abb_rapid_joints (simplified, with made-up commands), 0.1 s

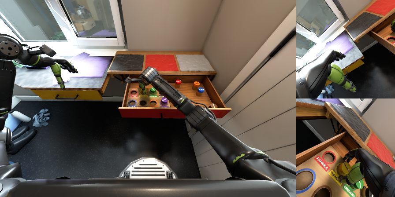R joints 55 3 -51 77 22 -80 36, 586 40 56, 1 1 -100, 97 25 1, 55, tips 14 12 125, 24 81 125, 6 81 125, -10 41 65, -21 39 59. L joints 47 57 -10 108 60 -101 21, 480 383 239, 0 0 -100, -100 0 0, 96, tips 15 12 123, 21 -106 124, 4 -106 125, -13 -107 122, -28 -104 102. Torso joints 240. Base. Head 0 50. Camera 99 2 542, 64 0 -77, 0 -100 0
T_ROB_R: MoveAbsJ [54.7,2.8,-51.1,77.1,21.9,-79.8,36.4], v10, fine, tool0;
T_ROB_R: g_MoveTo 54.5;
T_ROB_R: Set_thumb [14.4,11.7,124.5];
T_ROB_R: Set_index [24.3,81.1,125.4];
T_ROB_R: Set_middle [6.4,81.3,125.5];
T_ROB_R: Set_ring [-9.7,40.8,65.1];
T_ROB_R: Set_little [-21.3,39.4,59.2];
T_ROB_L: MoveAbsJ [47.4,57.4,-10.4,108.0,59.7,-101.1,21.1], v10, fine, tool0;
T_ROB_L: g_MoveTo 96.0;
T_ROB_L: Set_thumb [15.0,12.0,123.1];
T_ROB_L: Set_index [21.1,-105.6,124.2];
T_ROB_L: Set_middle [4.0,-106.2,125.3];
T_ROB_L: Set_ring [-12.6,-106.9,121.5];
T_ROB_L: Set_little [-28.2,-104.4,102.2];
Set_torso [239.7];
Set_base [0.0,0.0,0.0];
Set_head [0.0,50.0];

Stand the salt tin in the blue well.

T_ROB_R: MoveAbsJ [55.0,2.8,-50.9,77.4,22.1,-80.3,36.4], v20, fine, tool0;
T_ROB_R: g_MoveTo 54.9;
T_ROB_R: Set_thumb [14.5,11.8,124.5];
T_ROB_R: Set_index [24.3,81.9,125.4];
T_ROB_R: Set_middle [6.4,81.5,125.4];
T_ROB_R: Set_ring [-9.8,40.3,65.3];
T_ROB_R: Set_little [-20.8,39.4,58.9];
Set_base [0.0,-0.1,0.0];
Set_head [0.2,50.0];
